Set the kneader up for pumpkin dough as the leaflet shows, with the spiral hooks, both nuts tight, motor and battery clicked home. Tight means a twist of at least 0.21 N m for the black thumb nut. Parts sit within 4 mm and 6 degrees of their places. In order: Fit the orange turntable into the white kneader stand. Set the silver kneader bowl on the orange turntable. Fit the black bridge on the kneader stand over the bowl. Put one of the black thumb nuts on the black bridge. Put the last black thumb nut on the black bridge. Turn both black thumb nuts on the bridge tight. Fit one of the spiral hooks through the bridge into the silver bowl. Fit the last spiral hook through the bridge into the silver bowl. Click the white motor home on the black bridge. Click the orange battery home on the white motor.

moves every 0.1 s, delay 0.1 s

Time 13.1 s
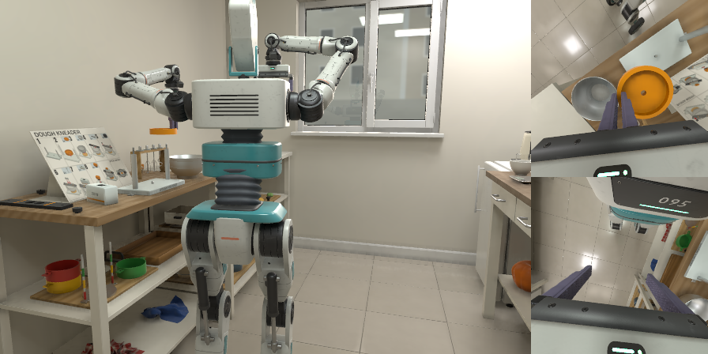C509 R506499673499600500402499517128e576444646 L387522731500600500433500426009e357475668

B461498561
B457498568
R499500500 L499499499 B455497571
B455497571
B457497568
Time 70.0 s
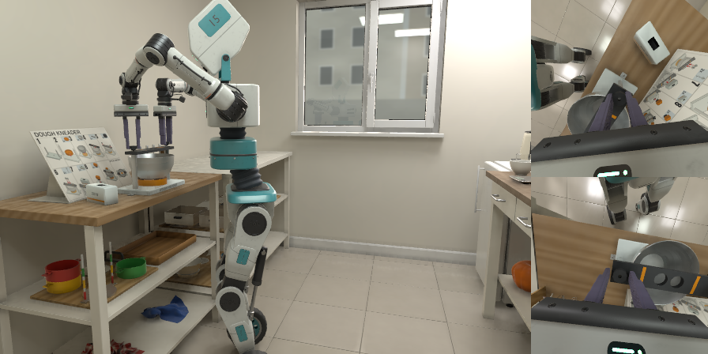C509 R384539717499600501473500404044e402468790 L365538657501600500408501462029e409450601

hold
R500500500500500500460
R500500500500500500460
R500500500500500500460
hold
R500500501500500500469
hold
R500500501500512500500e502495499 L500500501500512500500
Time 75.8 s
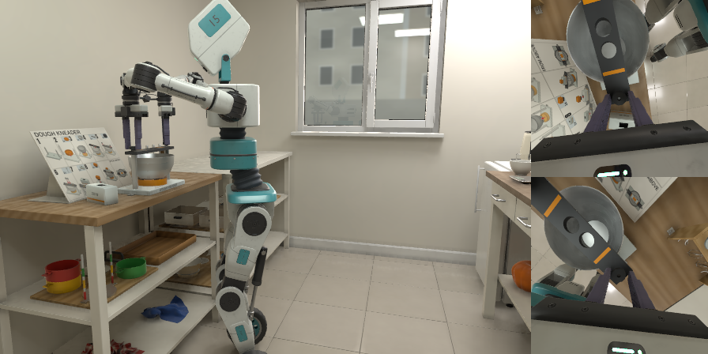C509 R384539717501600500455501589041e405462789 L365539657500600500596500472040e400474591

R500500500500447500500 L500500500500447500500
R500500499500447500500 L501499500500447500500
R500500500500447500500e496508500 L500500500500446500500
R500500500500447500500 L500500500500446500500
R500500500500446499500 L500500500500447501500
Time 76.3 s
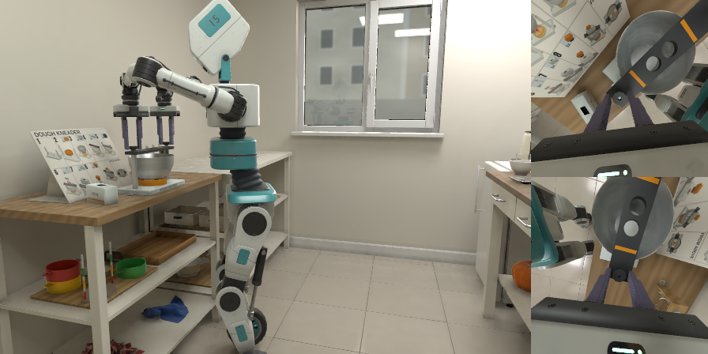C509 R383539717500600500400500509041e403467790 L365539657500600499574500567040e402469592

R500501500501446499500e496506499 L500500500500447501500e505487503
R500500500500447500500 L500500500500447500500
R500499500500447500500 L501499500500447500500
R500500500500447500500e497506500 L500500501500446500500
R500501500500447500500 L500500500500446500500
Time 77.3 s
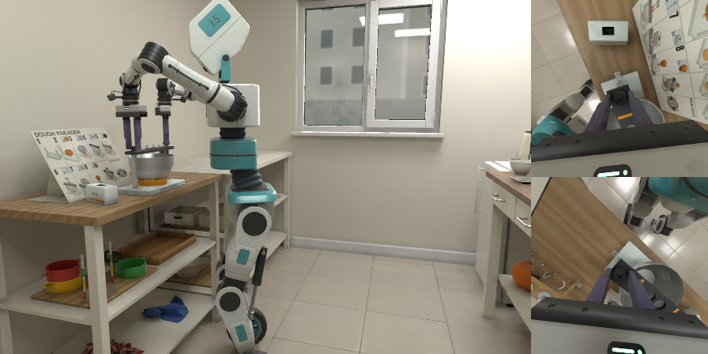C509 R383539717499600500535500406041e400475791 L365539657501600500408501538040e406457597

R500500500500447499500 L500500500500447500500
R500500500500459499500e499504501 L500500500500458500500
R500500500500480500500 L500500500500480500500
hold
L500500500500500500500
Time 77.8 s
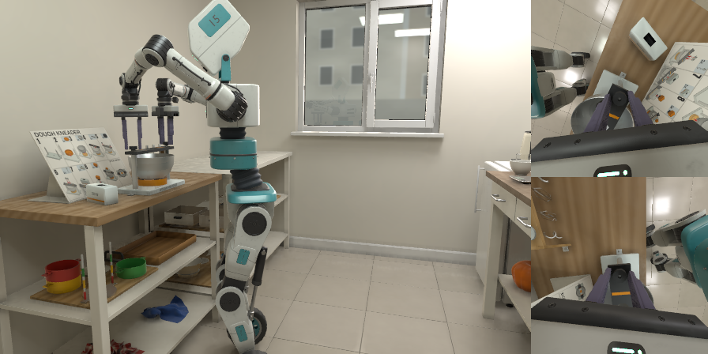C509 R383539717500600500586500450041e399477791 L365539657500600500404500471040e409451600

hold
R500500500500500500500
hold
R500500500500500500460 L500500500500500500460
hold
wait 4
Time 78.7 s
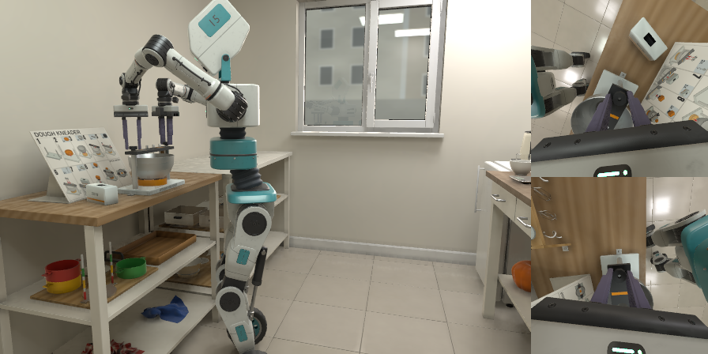C509 R384539717500600500586500450031e399477791 L365539657500600500404500471030e409451600

R500500500500504500500 L500500500500504500500
R500500500500522500500 L500500500500523500500
R500500500500542500500 L500500500500543500500
R500500500500552500500e502493499 L500500500500551500500
R499500501500553501500 L501500500500553500500
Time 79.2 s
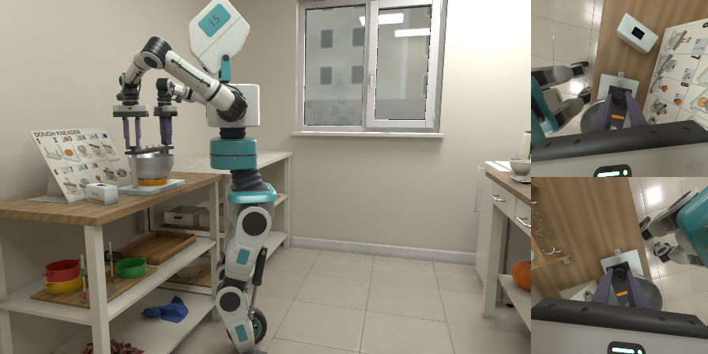C509 R384539717500600500565500424031e399477791 L365539657500600500400500505029e408454599

R499500501500553501500 L501500500500553500500
R499500501500554500500e503492499 L501500499500553500500
R499500501501554500500 L501500499500554500500
R499500501501554501500 L501500499500554500500
R499500502501554501500e503492500 L501500499500553500500
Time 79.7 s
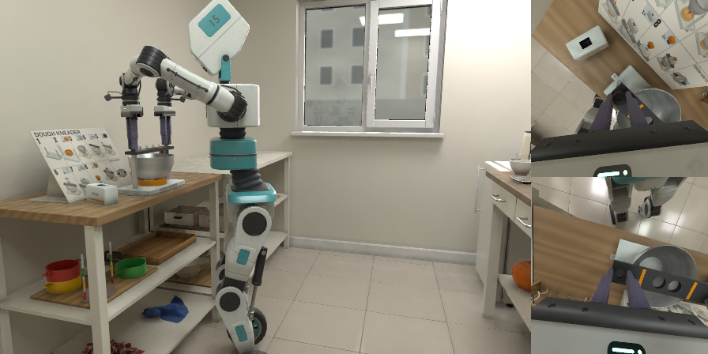C509 R384539717500600500471500404031e400473790 L364539658500600500450500587029e404461595

R499500502501553500500 L501500499500553500500
R500500502501553500500 L501500499500553500500e497508497
R500500502501554500500 L501500499500553500500
R500500502501554500500e504490499 L501500499500554500500
R500500502501553500500 L501500499500554500500
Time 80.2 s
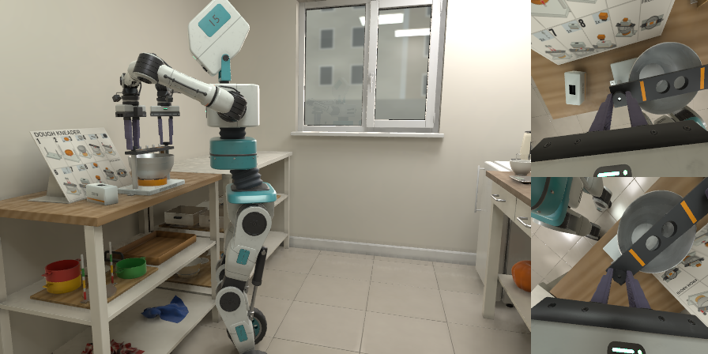C509 R384539717500600500403500474031e401469790 L364539658500600500547500588029e402467593

R500500502501553500500 L500500499500553500500
R501500502501554500500e505490499 L500500499500553500500
R501501502501554500500 L500500499500553500500
R501501502501553500500 L500500499500554500500e499506498
R501501502501553500500 L500500499500554500500
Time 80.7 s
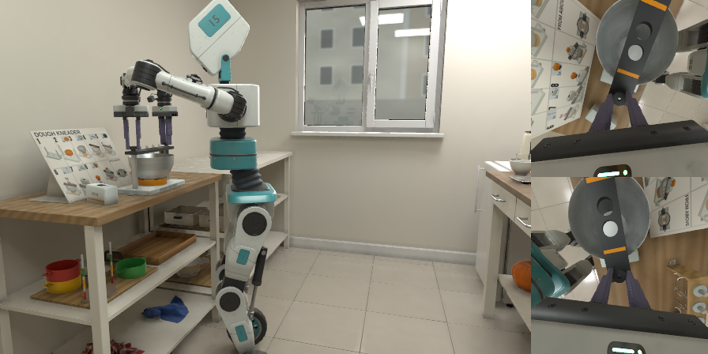C509 R383539717500600499427501568031e404464789 L365539658500600500600500508029e401472592

R501501502501554500500e505489498 L500500499500553500500
R501501502500554500500 L500500499500553500500
R501501502501553500500 L500500499500553500500
R501501501501553500500 L500500499500553500500
R501501501500554500500e506488496 L500500499500554500500
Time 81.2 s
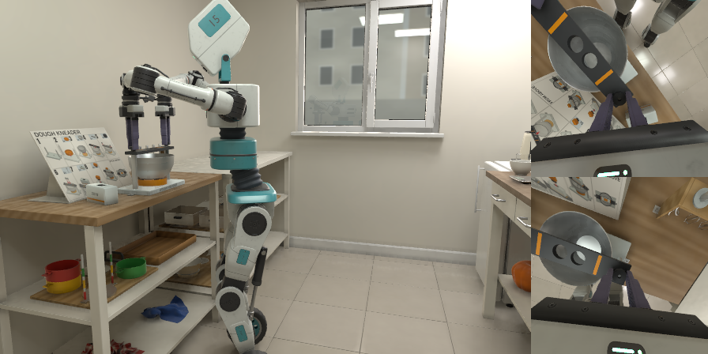C509 R383539717500600499518501598031e406460788 L365539658500600500559501420029e400476591

R501501501500554500500 L500500499500554500500
R501501501500553500500 L500500499500553500500e499504500
R501501501500553500500 L500500499500553500500
R500501501500550500500e507486494 L500500499500550500500
R500501501500531500500 L500500499500531500500
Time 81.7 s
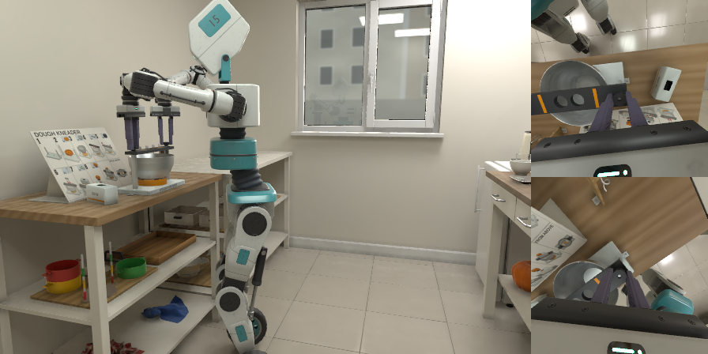C509 R383539717500600499593501537031e409454786 L365539658500600501463501407029e399480591

R500500501500511500500 L500500500500511500500
hold
hold
R500500500500499500510 L500500499500500500511
hold
hold
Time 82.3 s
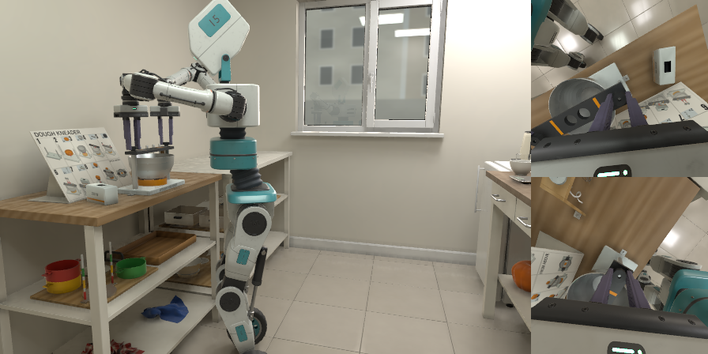C509 R383539717500600499600500509031e410451785 L365539658500600501439501421029e398481591

hold
R500500500
L500500501
R500500500500496500500 L500500501500496500500
R500500500500478500500 L500500501500478500500
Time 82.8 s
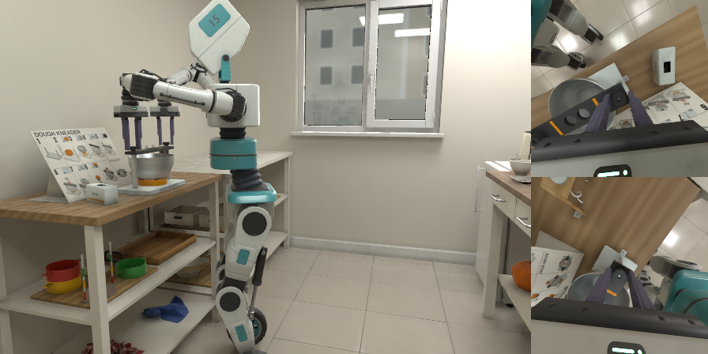C509 R384539717500600499599500510041e410451785 L365539657500600501439501421040e399481591

R500500500500458500500 L500500500500459500500
R500501500500449500500 L500500500500451500500
R500500500500447500500 L500500500500449500500e502492500
R500500500500446500500 L500500500500449500500
R500500500500446500500e496508502 L500500500500449500500
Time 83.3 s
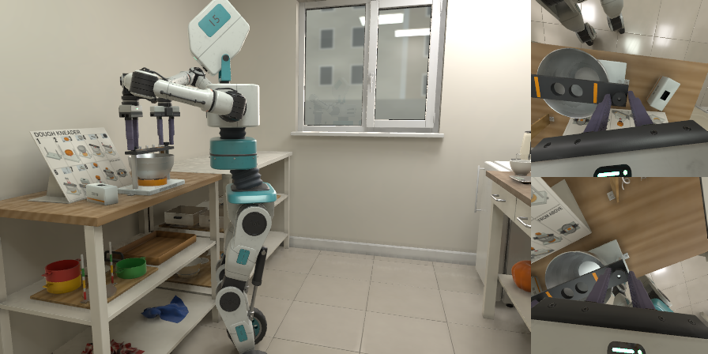C509 R384539717500600499568501574041e408457787 L365539657500600500505500400040e399479591

R500500500500447500500 L500500500500449500500
R500500500500447500500 L500500500500449500500
R500500500500447500500 L500500500500449500500
R500500500500447500500e496508501 L500500500500449500500e503490500
R500500500500446500500 L500500500501449500500
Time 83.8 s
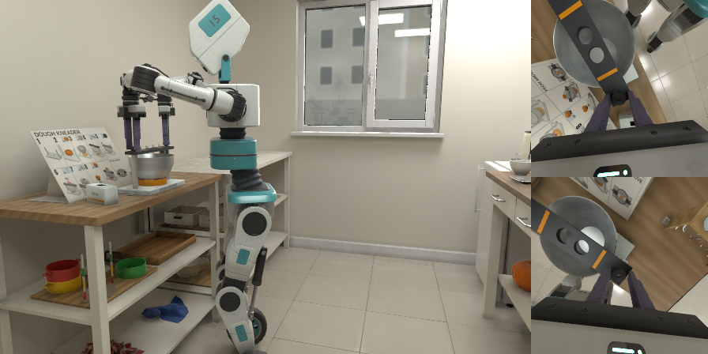C509 R384539717500600499473501596041e405463789 L365539657500600500585500447040e400475591

R500500500500446500500 L500500500501449500500
R500501500500447500500e496507500 L500500500500449500500
R500501500500447500500 L500500500500449500500
R501500500500447500500 L501500500500449500500
R500500500500447499500e497507500 L500500500500449500500e503489503
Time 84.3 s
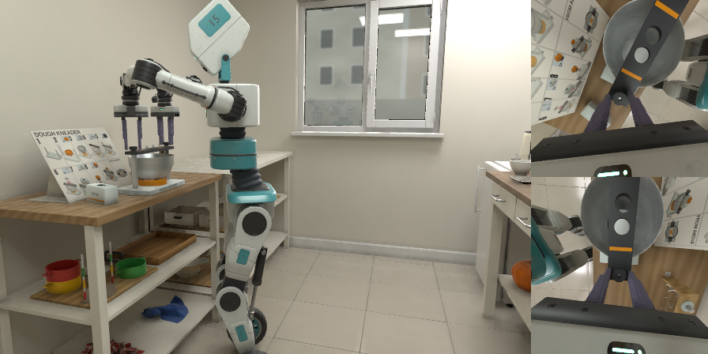C509 R383539717500600500404500529041e403467790 L364539657500600500592500540040e401471592

R500500500501446499500 L500500500500449500500
R500500500500446500500 L500500500500449500500
R500500500500447500500e498506501 L500500500500449500500
R500500500500447500500 L500500500500449500500
R500500500500447500500 L500499500500449500500
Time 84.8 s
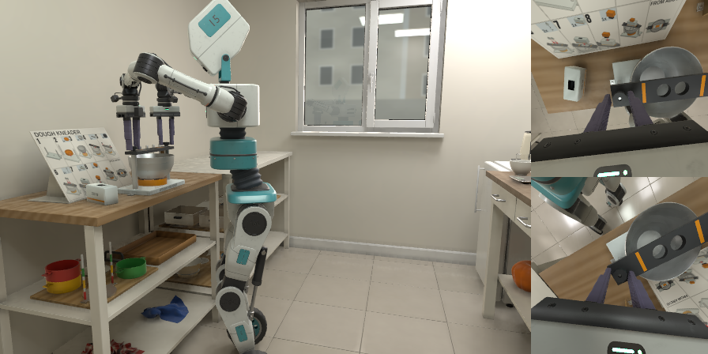C509 R384539717500600500425500434041e401471790 L365539657500600500519500598040e403465593

R500500500500447500500e498506500 L500500500500449500500
R500500500500446500500 L500500500500449500500e505486506
R500500500500446500500 L501500500500449500500
R500500500500447500500 L500499500500449500500
R500500500501447500500e497506499 L500500500500453500500
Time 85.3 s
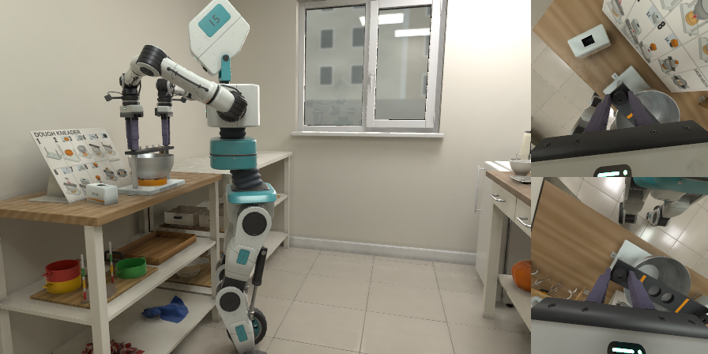C509 R384539717499600500516500401041e400475791 L365539657500600500430500571040e405459595

R500500500501447500500 L500500500500471500500
R500500499500450500500 L500500500500490500500
R500500500500469500500e499502499
R500500501500489500500
R500500500
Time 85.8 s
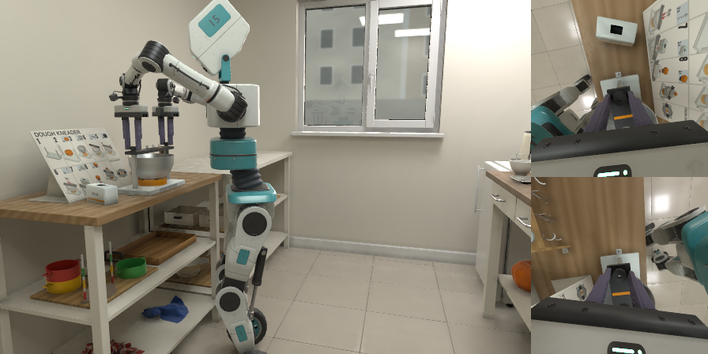C509 R384539717499600500586501448041e399478791 L365539657500600500406500533040e407456597

hold
hold
hold
R500500500500500500460 L500500500500500500460
hold
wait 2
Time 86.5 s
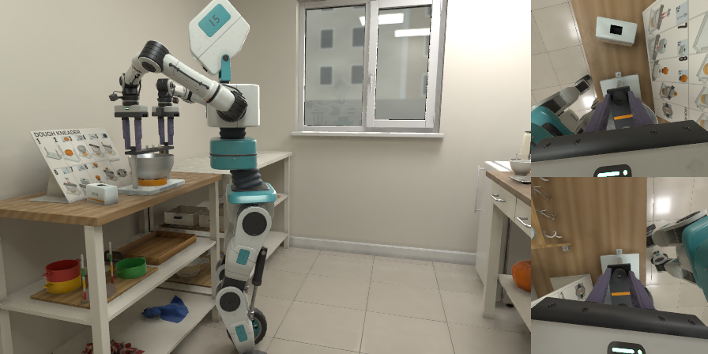C509 R384539717499600500586501450032e399478791 L365539657500600500406500534040e406456597

L501500500
hold
R500500500500512500500 L501500500500511500500
R500500500500534500500 L501500500500532500500
R500500500500549500500e502493499 L501500500500546500500
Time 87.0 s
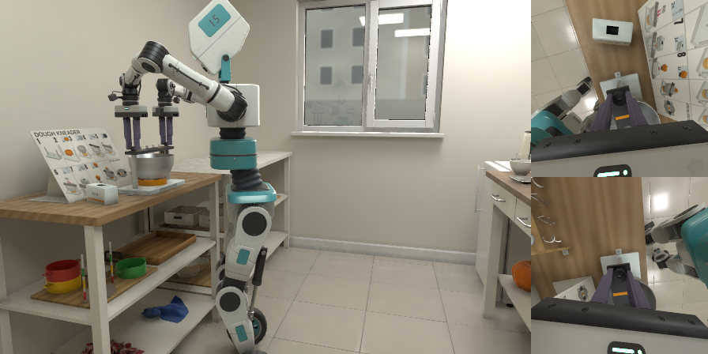C509 R384539717499600500578500438031e399478791 L364539657500600500411500545029e406457597

R499500500500553500500 L501500500500551500500
R499500501500553500500 L501500500500552500500
R499500501500553500500e502492498 L501500500499552500500
R499500501500554500500 L501500499499552500500
R499500501500554500500 L501500499500552500500
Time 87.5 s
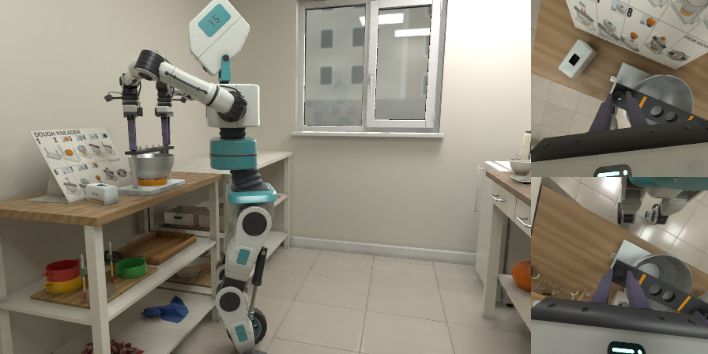C509 R384539717500600500491500400031e400474790 L364539658500600500485500599029e404463594

R499500502500554500500e503492499 L501500499500552500500e498508497
R499500502500554500500 L501500499499552500500
R499500502500553501500 L501500499499551500500
R500500502501553501500e503492499 L501500499500551500500
R500500502501554500500 L501500498500552500500
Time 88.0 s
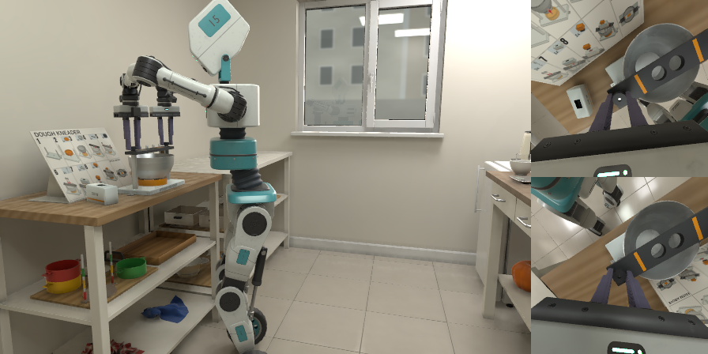C509 R384539717500600500411500455031e401471790 L364539658500600500573500569029e402468593

R500500502501554500500 L501500498500552500500
R500500503501554501500e505490500 L501500498500552500500
R500500503501553500500 L500500498500552500500
R501500503501553500500 L500500498500552500500e499505498
R501500502501554500500 L500500498500551500500
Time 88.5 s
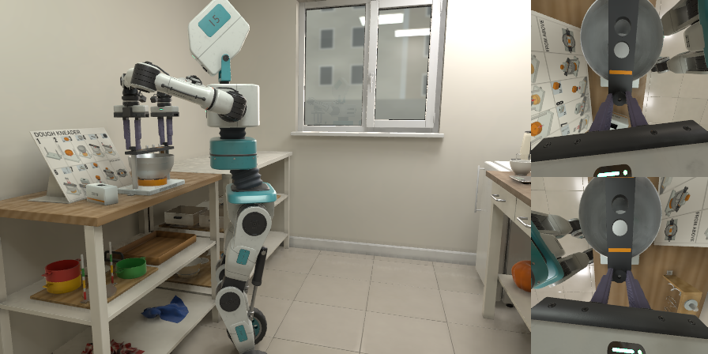C509 R383539717500600499414501551031e403466789 L365539658500600500598500478029e400474592

R501500502501554500500e505489498 L500500498500551500500
R501500502501553500500 L500500498500552500500
R501500502501553500500 L500500499500552500500
R501500502501554500500e504490497 L500500499500552500500
R501500501501554500500 L500500499500551500500
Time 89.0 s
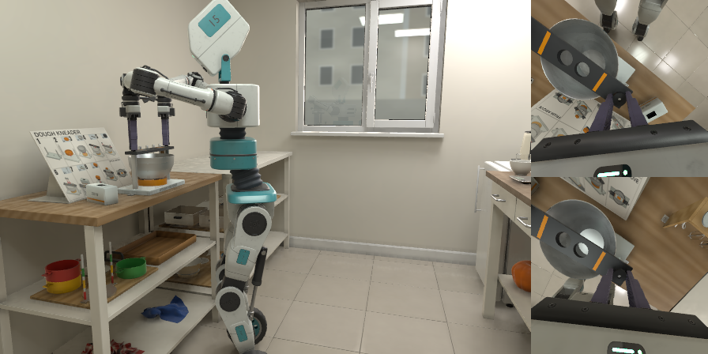C509 R383539717500600499498501600031e405462789 L365539658500600500538500407029e399477591

R501500501500553500500e506488496 L500500499500551500500
R501500501500553500500 L499500499500551500500
R501500501500553500500 L500500499500551500500
R501500501500553500500e506487495 L500500500500540500500
R501500501500554500500 L500500500500519500500
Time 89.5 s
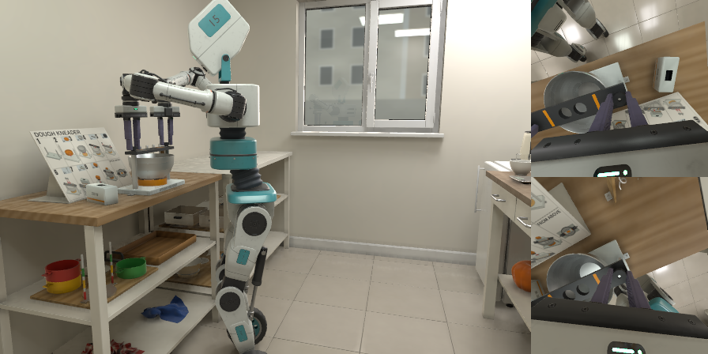C509 R383539717500600499583501555031e408456787 L365539657500600500447500415029e398481591

R500500500500542500500
R500500500500520500500
hold
hold
R500500500500500500510 L500500500500500500511
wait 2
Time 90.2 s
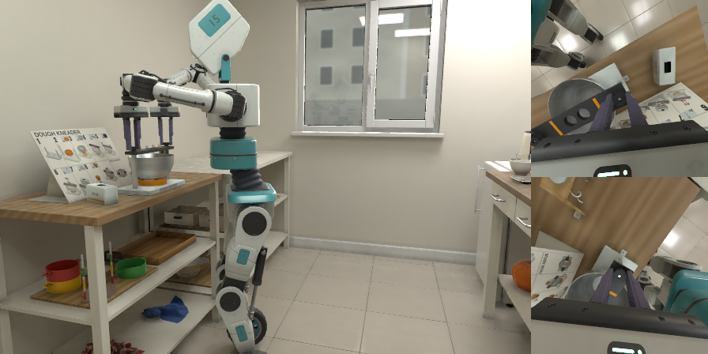C509 R383539717499600500600501510031e410452785 L365539657500600500439500421029e398482591

hold
hold
hold
R500500500500496500500 L500500500500497500500
R500500500500477500500 L500500500500479500500
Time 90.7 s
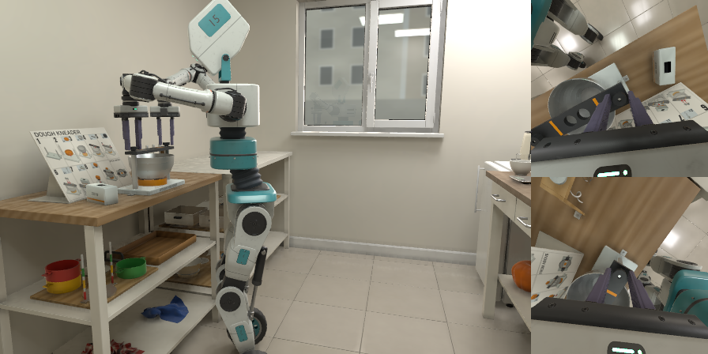C509 R383539717499600500600501510041e410452785 L365539657500600500439500421040e398482591

R500500500500458500500 L500500500500459500500e502494499
R500500500500449500500 L500500500500450500500
R500500500500447500500e495510504 L499500500500449500500
R500500500500446500500 L500500500500449500500
R500500500500446500500 L500500500500449500500
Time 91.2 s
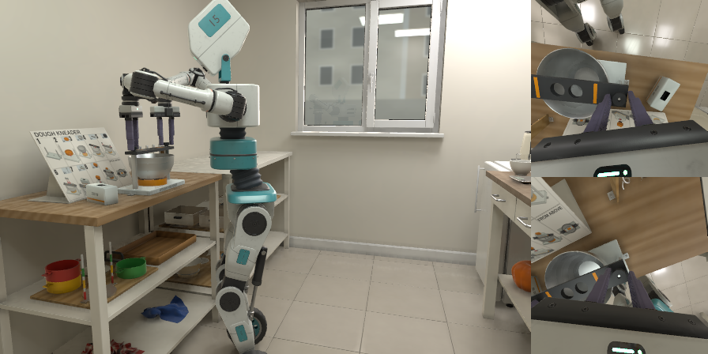C509 R384539717500600499568501574041e407457787 L365539657500600500505500400040e399479591

R500500500500447500500e496509502 L500500500500449500500e503491500
R500500500500447500500 L500500500500449500500
R501500500500447500500 L500500500500449500500
R500500500500447500500 L500500500500449500500
R500501500500446500500e496507500 L500500500500449500500
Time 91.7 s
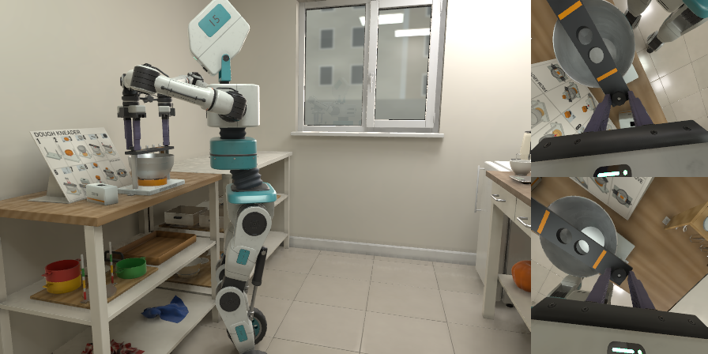C509 R384539717500600499483501599041e405463789 L365539657500600500579500439040e400475591

R500500500500446500500 L500500500500449501500
R500500500500447500500 L500500500500449501500
R500500500500447500500e496507500 L500500500500449500500e503490502
R500500500501447499500 L500499501501449500500
R500500500501447500500 L500500500500449500500
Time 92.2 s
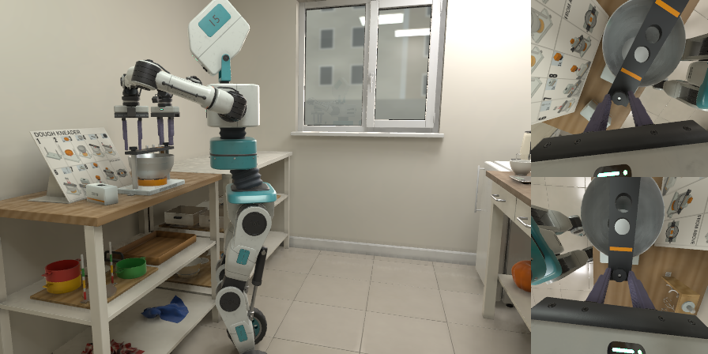C509 R384539717500600500404500529041e403467790 L365540657500600499592500540040e401471592

R500500500500446500500e498507501 L500500499500449500500
R500500500500446499500 L500500500500449500500
R500500500500447499500 L500500500500449500500e504488503
R500500500500447500500 L500500500500449500500
R500500500500447500500e498506501 L500500500500449500500
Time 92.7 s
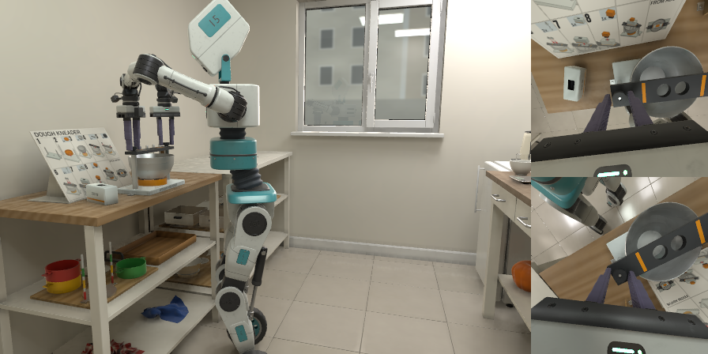C509 R384539717500600501425501434041e401471790 L365540657500600500519500598040e403466593

R500501500500447500500 L500500500500449500500
R500500500500446500500e498506500 L500499500500449500500
R500500500500446500500 L500500501500449500500
R500500500500447500500 L500500500500449500500
R500500500501447499500e497505499 L500500500500453500500
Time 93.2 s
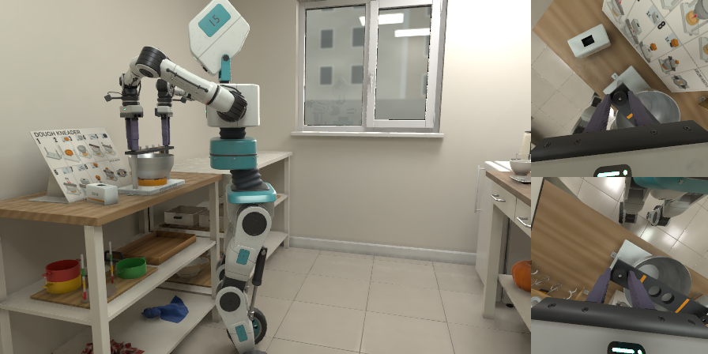C509 R383539717499600500516500401041e399475791 L365539657500600500430500572040e405460595

R500500500501447500500 L500500500500471500500
R500500500500450500500 L501500500500489500500
R500500501500469500500e500503501
R499500500500489500500
hold
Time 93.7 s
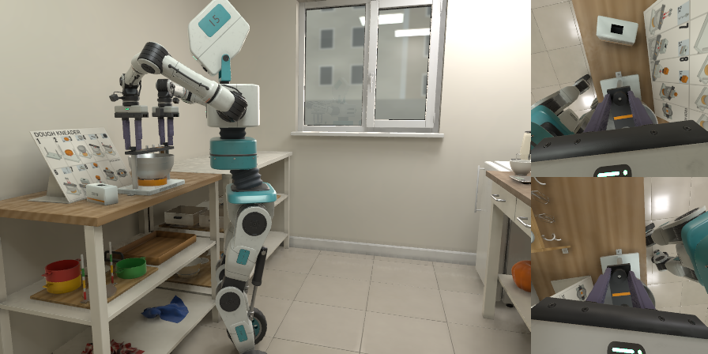C509 R384539717499600500586501448041e399478791 L365539657500600500405500533040e406457596

hold
R500500500500501500460 L499500500500501500460
hold
L500500500
hold
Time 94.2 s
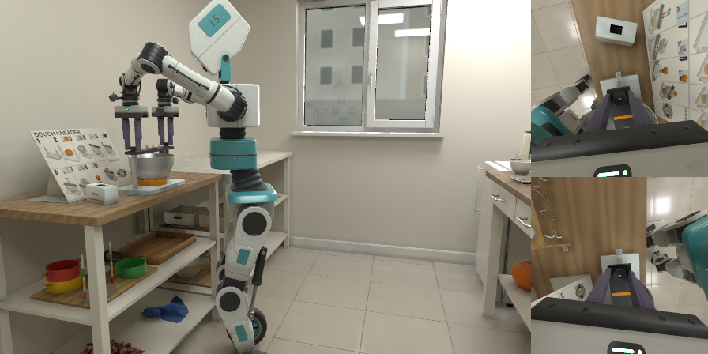C509 R383539717499600500586500449041e398478791 L365539657500600500406500534040e406458596

hold
hold
R500500501500503500500 L501500500499503500500
R500500501500522500500 L501500500499521500500
R500500501500543500500e502494500 L501500500500541499500e497507497
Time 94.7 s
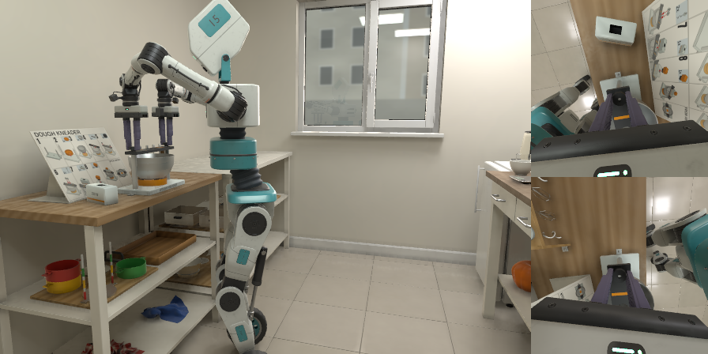C509 R384539717500600500585500448031e399478791 L365539657500600500406500535029e406458596

R500500501500552500500 L501500500500550499500
R500500501500554500500 L501500499500551500500
R500500501500554500500e502493498 L501500499500551500500
R500500501500554501500 L501500499499552500500
R500500501500554501500e503493500 L501500499499552500500
